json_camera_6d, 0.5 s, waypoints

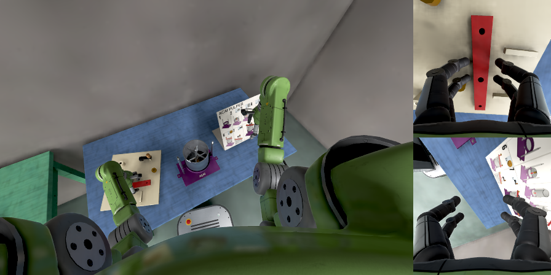R 236 -42 726, 0 51 86, 2 -86 51, 76, tips 18 -46 146, 18 46 146, -18 46 146, -18 -46 147. L -418 274 849, 1 51 86, 19 84 -50, 45, tips 19 30 146, 18 -31 147, -18 -31 147, -18 31 146. Base. Camera 902, 0 -51 -86
{"right": {"position": [0.236, -0.042, 0.726], "rotation": [-1.000, -0.014, 0.008, 0.016, -0.861, 0.509], "gripper": 0.076, "thumb": [0.018, -0.046, 0.146], "index": [0.018, 0.046, 0.146], "middle": [-0.018, 0.046, 0.146], "ring": [-0.018, -0.046, 0.147]}, "left": {"position": [-0.418, 0.274, 0.849], "rotation": [0.982, -0.168, 0.089, 0.190, 0.845, -0.500], "gripper": 0.045, "thumb": [0.019, 0.030, 0.146], "index": [0.018, -0.031, 0.147], "middle": [-0.018, -0.031, 0.147], "ring": [-0.018, 0.031, 0.146]}, "base": [0.000, 0.000, 0.000]}

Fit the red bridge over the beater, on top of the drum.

{"right": {"position": [0.236, -0.043, 0.727], "rotation": [-1.000, -0.002, 0.001, 0.002, -0.859, 0.512], "gripper": 0.076, "thumb": [0.018, -0.047, 0.147], "index": [0.018, 0.046, 0.146], "middle": [-0.018, 0.046, 0.146], "ring": [-0.018, -0.046, 0.147]}, "left": {"position": [-0.418, 0.276, 0.853], "rotation": [0.982, -0.163, 0.097, 0.190, 0.845, -0.500], "gripper": 0.045, "thumb": [0.019, 0.031, 0.146], "index": [0.018, -0.031, 0.147], "middle": [-0.018, -0.031, 0.147], "ring": [-0.018, 0.031, 0.146]}, "base": [0.000, 0.000, 0.000]}
